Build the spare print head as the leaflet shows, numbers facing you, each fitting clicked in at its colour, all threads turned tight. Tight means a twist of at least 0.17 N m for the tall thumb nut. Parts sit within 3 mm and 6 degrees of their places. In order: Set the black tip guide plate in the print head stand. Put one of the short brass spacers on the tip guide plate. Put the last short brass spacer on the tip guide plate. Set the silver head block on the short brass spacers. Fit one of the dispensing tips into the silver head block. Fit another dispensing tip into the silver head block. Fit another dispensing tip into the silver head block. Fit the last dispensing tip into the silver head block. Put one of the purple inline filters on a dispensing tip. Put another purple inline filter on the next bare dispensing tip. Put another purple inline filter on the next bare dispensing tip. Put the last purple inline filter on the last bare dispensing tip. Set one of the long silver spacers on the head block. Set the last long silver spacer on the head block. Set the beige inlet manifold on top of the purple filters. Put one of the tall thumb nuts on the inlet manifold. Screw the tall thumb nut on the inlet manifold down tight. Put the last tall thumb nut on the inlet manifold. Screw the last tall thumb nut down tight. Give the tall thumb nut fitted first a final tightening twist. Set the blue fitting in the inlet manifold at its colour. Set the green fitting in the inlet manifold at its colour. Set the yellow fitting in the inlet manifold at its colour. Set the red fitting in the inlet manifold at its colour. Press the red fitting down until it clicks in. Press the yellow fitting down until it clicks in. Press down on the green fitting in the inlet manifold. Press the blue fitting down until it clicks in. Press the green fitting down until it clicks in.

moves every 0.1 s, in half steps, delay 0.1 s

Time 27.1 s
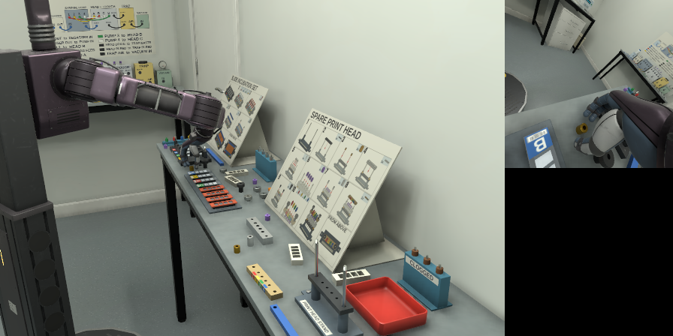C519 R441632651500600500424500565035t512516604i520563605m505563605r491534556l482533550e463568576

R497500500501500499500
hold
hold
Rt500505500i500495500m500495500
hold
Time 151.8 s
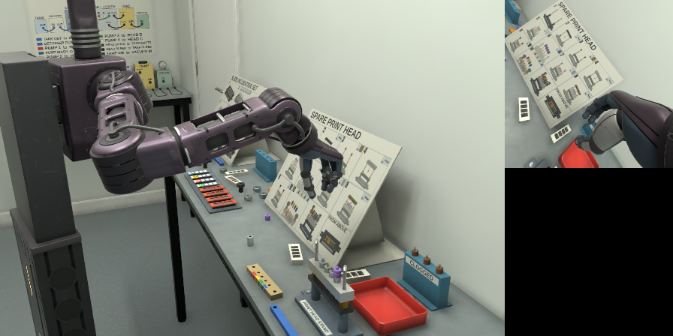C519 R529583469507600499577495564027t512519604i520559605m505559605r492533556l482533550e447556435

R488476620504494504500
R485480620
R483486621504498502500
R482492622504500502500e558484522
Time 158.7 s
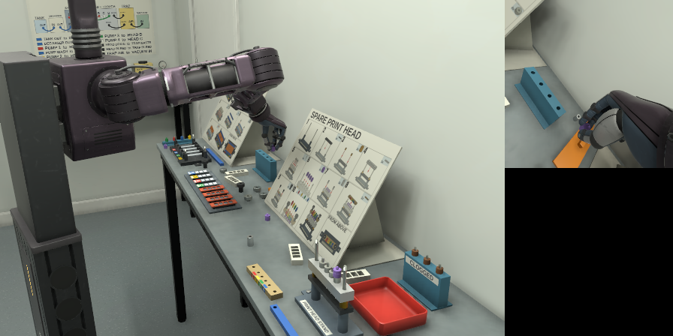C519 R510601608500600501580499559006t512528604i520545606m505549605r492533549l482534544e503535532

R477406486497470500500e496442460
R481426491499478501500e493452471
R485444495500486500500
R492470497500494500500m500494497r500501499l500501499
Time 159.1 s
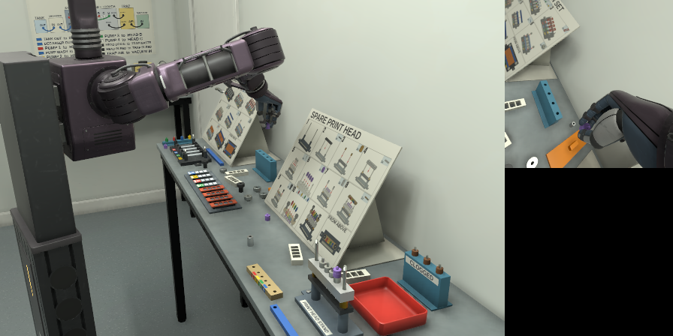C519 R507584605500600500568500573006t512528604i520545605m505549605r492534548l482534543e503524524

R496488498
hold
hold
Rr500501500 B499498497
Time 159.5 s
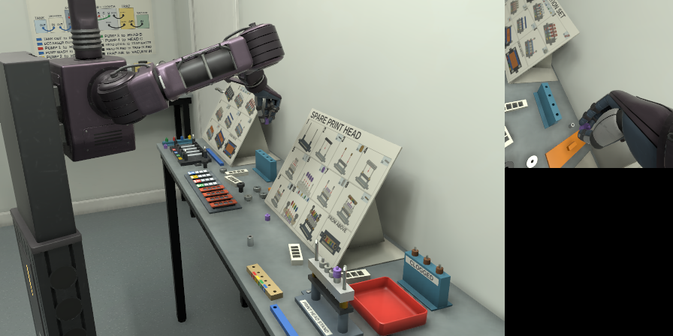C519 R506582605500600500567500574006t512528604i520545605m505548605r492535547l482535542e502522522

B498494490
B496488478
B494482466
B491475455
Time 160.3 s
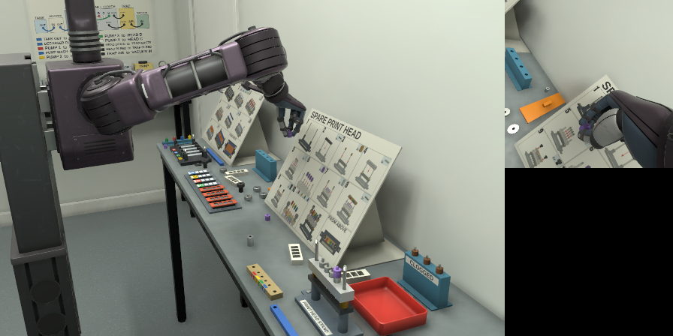C519 R522582562500600500581500558006t512528604i520545605m505548605r492536547l482535542e501522486

B483458422
B483457420
B483458421
R496498504 B484459423
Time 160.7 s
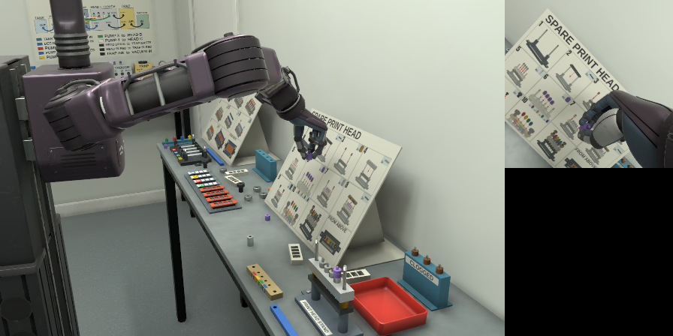C519 R529582512500600500592500538006t512528604i520545605m505548605r492536547l482535542e492522444

B484461427
B486464433
B487468440
B490472448
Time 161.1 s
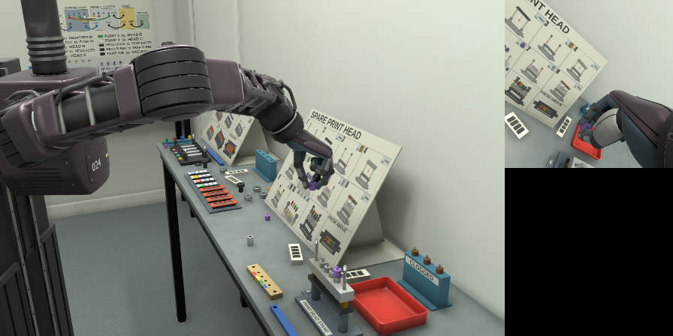C519 R525582466500600500598500518006t512528604i520545605m505548605r492536547l482535542e473522407

B492477458
B494483469
B496490481
B499496492
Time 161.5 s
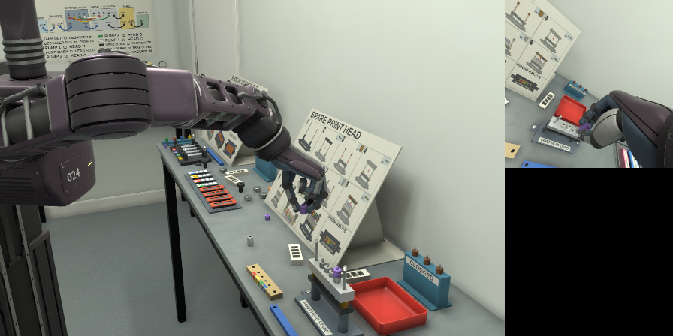C519 R518582442500600500600500506006t512528604i520545605m505548605r492536547l482535542e459522387

hold
hold
hold
hold
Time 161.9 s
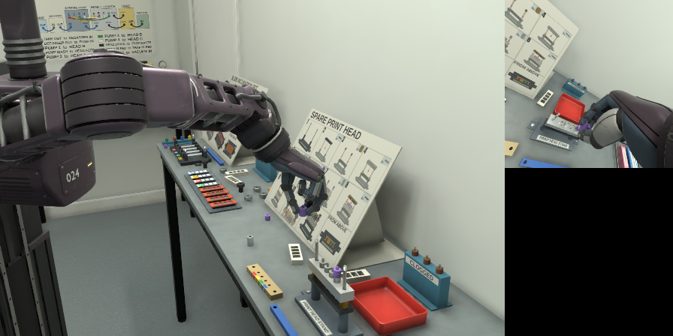C519 R519582441500600500600500506006t512528604i520545605m505548605r492536547l482535542e457522385

hold
hold
hold
R508510500500494500500
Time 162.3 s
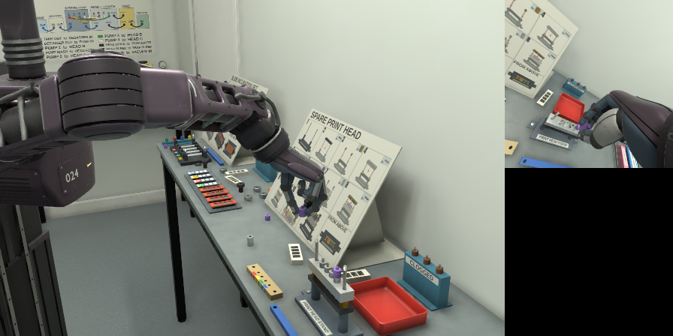C519 R518582441500600500600500506006t512528604i520545605m505548605r492536547l482535542e457522385

R516520496500486500500
R524528494500476500500
R529532496500470500500
R530534497500464500500
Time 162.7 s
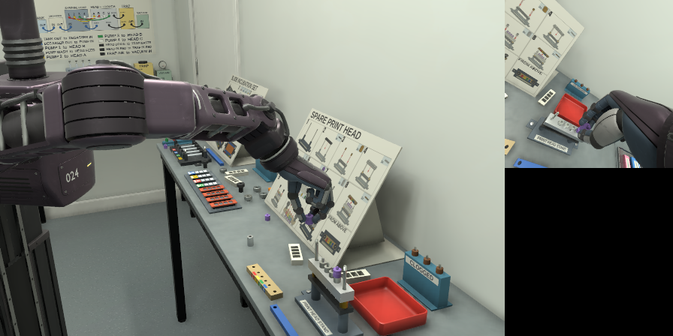C519 R522586440500600500599500516006t512528604i520545605m505548605r492536547l482535542e458525384

R527536497500462500500
R526532495499464499500
R524532494500468497500
R521530497500472500500
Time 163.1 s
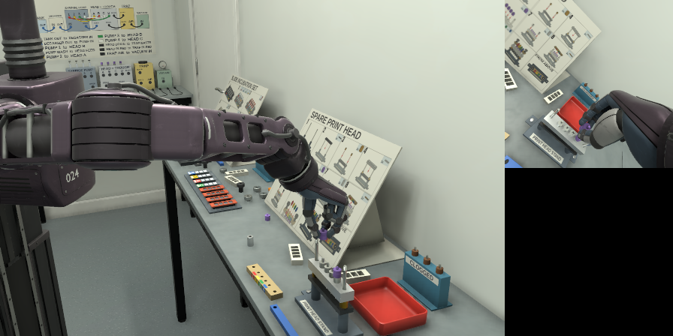C519 R528593439500600500592500539006t512528604i520545605m505548605r492536547l482535542e459531384

R517530498500478500500
R511530500500484500500
R507532502e505516506
R503532500500496500500
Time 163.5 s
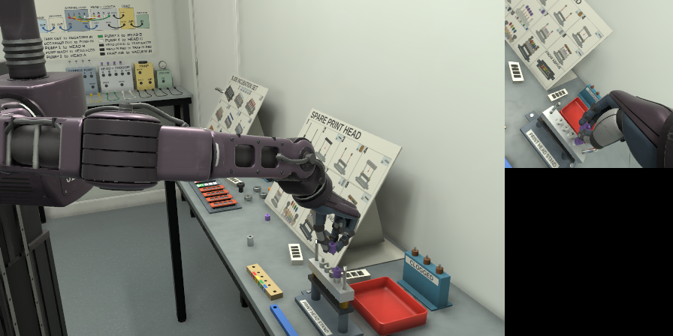C519 R531599438500600500586500552006t512528604i520545605m505548605r492536547l482535542e461537385

R500528500
R497518503
hold
hold
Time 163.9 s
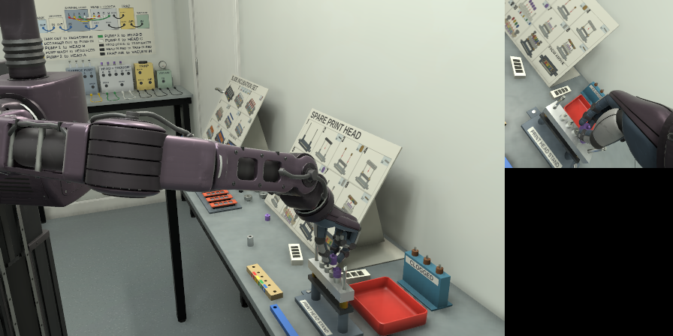C519 R531604438500600500585500553006t512528604i520545605m505548605r492536547l482535542e462540386

Ri499497499
hold
hold
R500502503497500500500
R500506503496500501500
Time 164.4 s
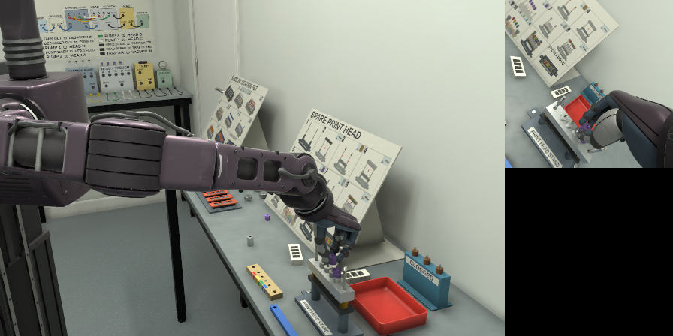C519 R531604438500600500585500553006t512528604i520545606m505548605r492536547l482535542e462540386

R500512503496500501500
R500514503
R499516501
R497516503
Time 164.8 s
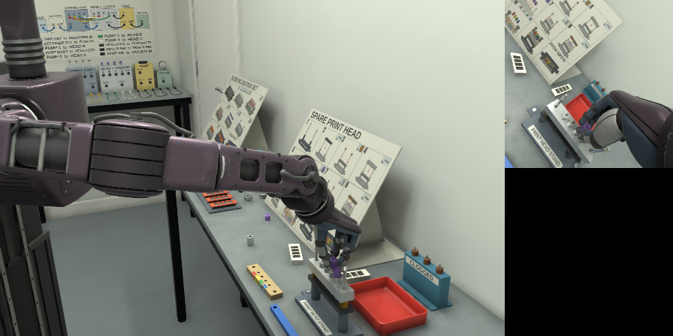C519 R531606438499600498585502553006t512528604i520545606m505548605r492536547l482535542e463541387

hold
hold
hold
R499500501t501508498i499498499m500495498
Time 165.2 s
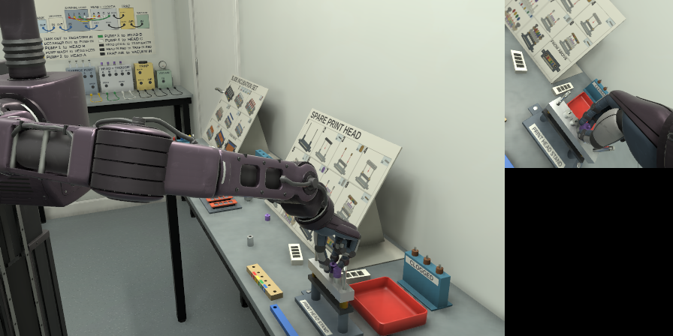C519 R531608438499600498585502553006t512528604i520545606m505548605r492536547l482535542e463542387

Rt500503499i500499499m500498499
Rt500499500i500501500m500501500
Rt500497500i500503500m500503500
Rt500495500i500505500m500505500
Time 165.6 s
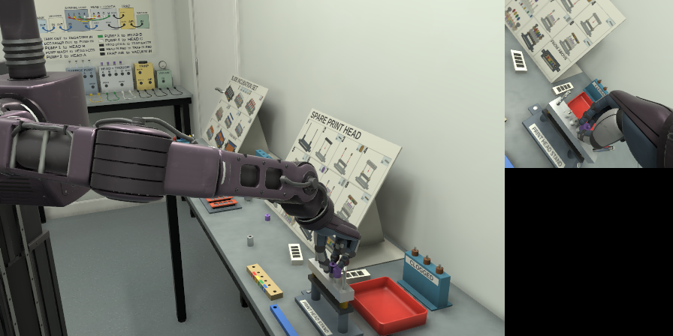C519 R531608438499600498585502553008t512527604i521546605m506549605r492536547l482535542e463542387

Rt500490500i500515500m500511500r500500501l500499503
Rt500494500i500512500m500508500r500498505l500499502
Rt500497500i499508500r500499504l501498505
Ri499501500l500499502
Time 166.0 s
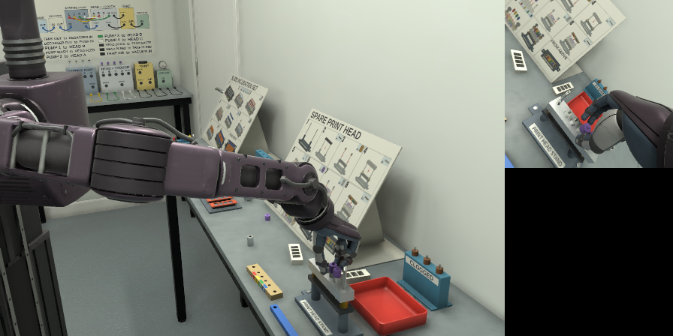C519 R531608438499600498585502553026t512519604i521558606m506558605r492535549l482534544e463542387

Rr500500502l501498503
Rl500499502
Rr500500502
Rl500500501
Rr500500502l500500501
R500496503
R498482504l500500501
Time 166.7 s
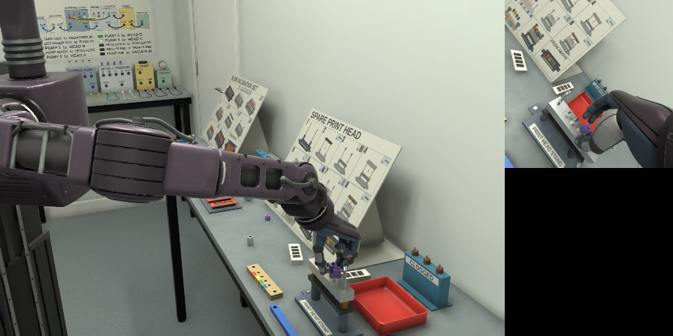C519 R531608438499600498585502553027t512519604i520559606m506559605r492534554l482532549e463542387

R498464504
R497448503
R497440503
R494444503500502500500
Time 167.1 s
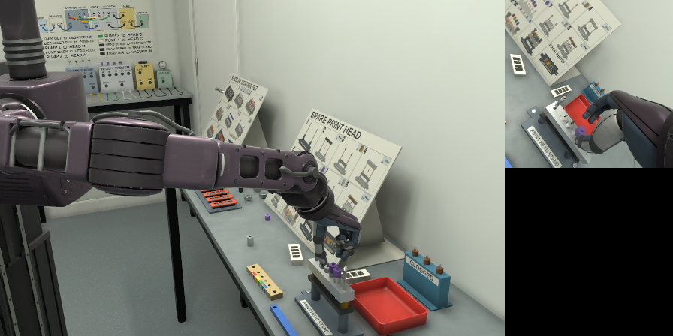C519 R531603438499600498585502553027t512519604i520559606m506559605r492534555l482532550e462539386

R491456505500506500500
R486468508500514500500e494466500
R481476509500522500500
R474478513500530500500
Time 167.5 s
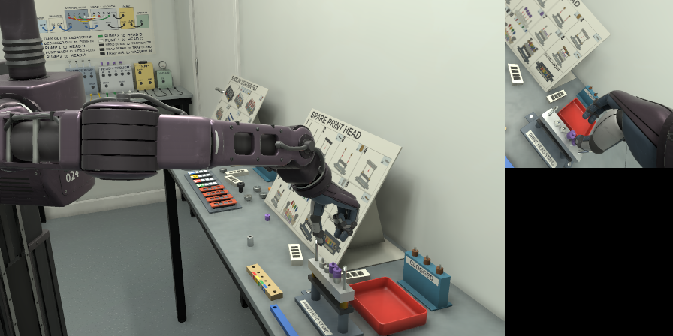C519 R530594438499600498587502549027t512519604i520559606m506559605r492534555l482532550e461534385

R470482514500534500500
R468484516500536500500
R470488514500536500500
R471490513501532499500
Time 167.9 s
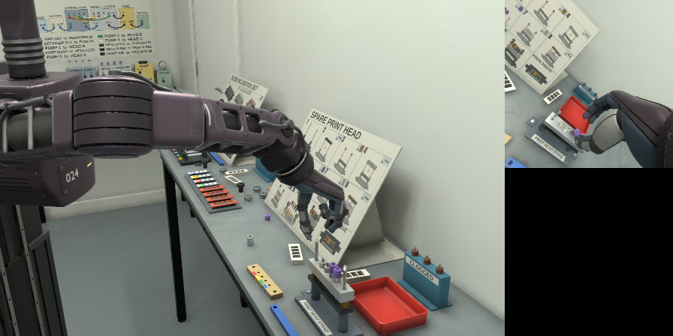C519 R525590440499600498596502529027t512519604i520559606m506559605r492534555l482532550e460527386

R471490513500528497500
R475490512499522499500e501482510
R478492512500518500500
hold
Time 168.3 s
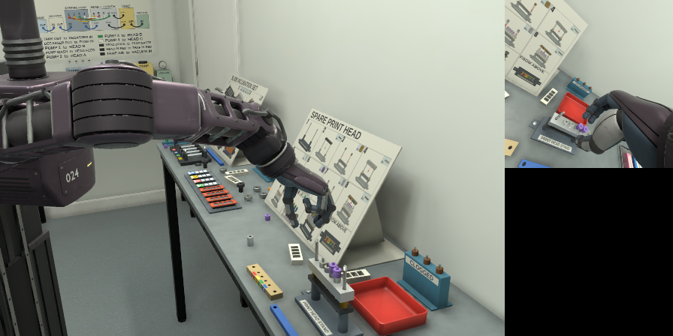C519 R520588442500600499599500510027t512519604i520559606m506559605r492534555l482532550e459525387

R493498504500504500500
hold
hold
hold
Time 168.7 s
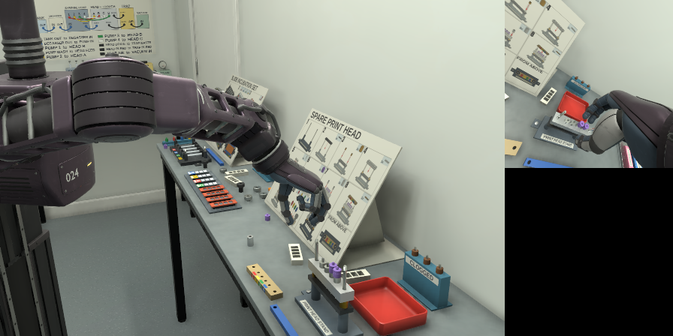C519 R518588443500600499600500506027t512519604i520559606m506559605r492534555l482532550e459523387

hold
R498500504
hold
R498500504
R498500504
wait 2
B500501502
B501505507
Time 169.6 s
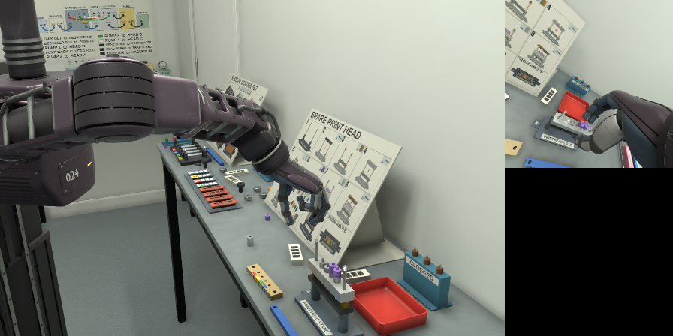C519 R518588443500600499600500506027t512519604i520559606m506559605r492534555l482532550e460524388

B501511515
B502518523
B502524531
B503529539
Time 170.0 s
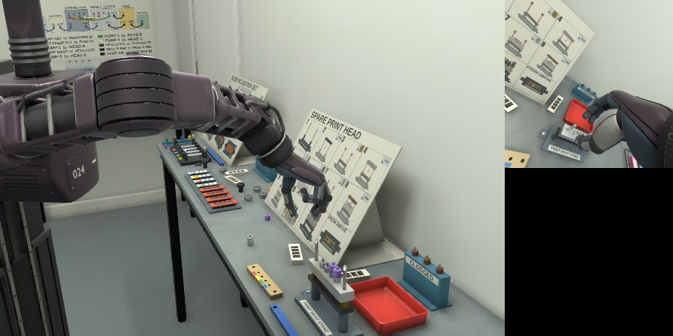C519 R521588455500600499599500511027t512519604i520559606m506559605r492534555l482532550e464524395

B503534546
B503539553
B503544559
B503547564
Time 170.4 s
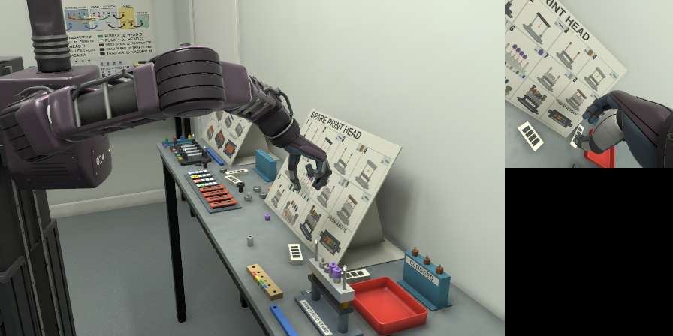C519 R525588490500600499597500525027t512519604i520559606m506559605r492534555l482532550e477524420

B503551569
B503555574
B503557577
B503559580
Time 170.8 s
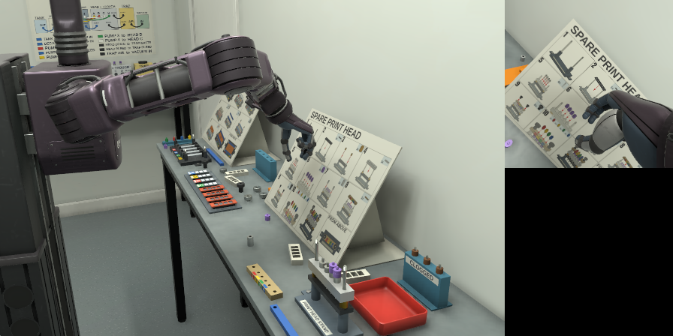C519 R522588541500600499589500545027t512519604i520559606m506559605r492534555l482532550e489523461

B503561582
B503562583
B503562584
R496498498500500500500 B503563586
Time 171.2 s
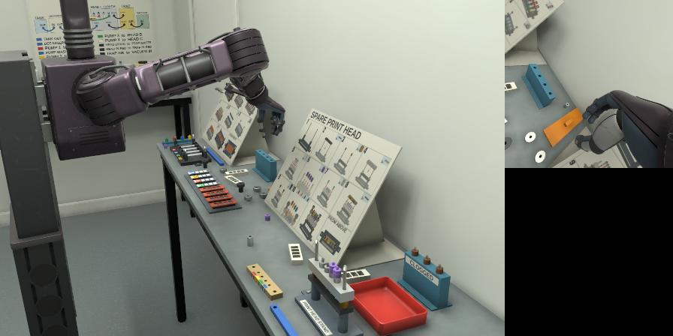C519 R506588597500600499576501565027t512519604i520559606m506559605r492534555l482532550e493523511

R496498501 B503563584
B503561582
B503558579
B503556576
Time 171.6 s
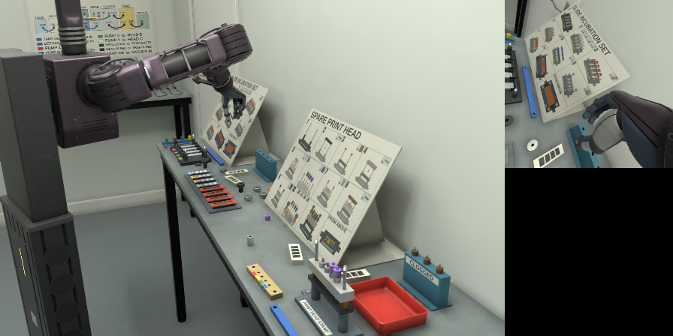C519 R475588649500600499557501582027t512519604i520559606m506559605r492534555l482532550e484523562

B503553571
B503549566
B504545561
B504541556
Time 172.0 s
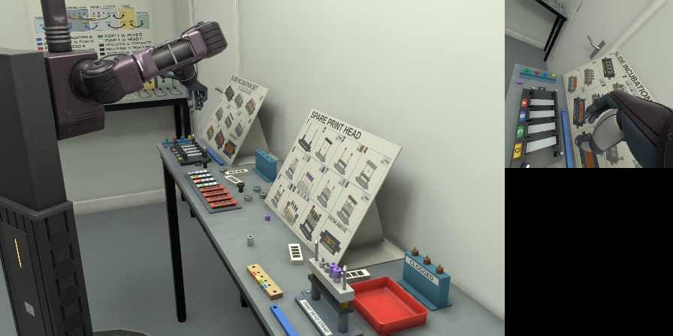C519 R440588685501600499539501592027t512519604i520559606m506559605r492534555l482532550e467523604

B503536549
B502531541
B502526535
B502520527
